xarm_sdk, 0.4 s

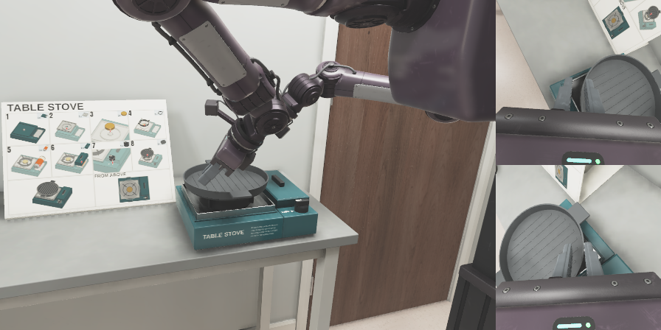R 509 231 173, 20 63 -75, 81 -54 -23, 18. L 336 386 171, 50 43 -75, 82 -52 25, 18. Base. Camera -448 586 476, 89 -33 -33, -34 -94 4
right.set_servo_cartesian([509.2, 231.2, 173.2, -163.0, -38.3, 45.9])
right.set_gripper_position(140)
left.set_servo_cartesian([336.0, 386.1, 171.3, 161.5, -37.7, 69.0])
left.set_gripper_position(139)
base.move(0.0, 0.0, 0.0)

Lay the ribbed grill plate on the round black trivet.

right.set_servo_cartesian([458.8, 182.7, 215.9, -162.9, -38.2, 45.8])
right.set_gripper_position(441)
left.set_servo_cartesian([320.7, 457.1, 213.7, 161.3, -38.0, 68.8])
left.set_gripper_position(448)
base.move(0.0, -0.1, 0.0)
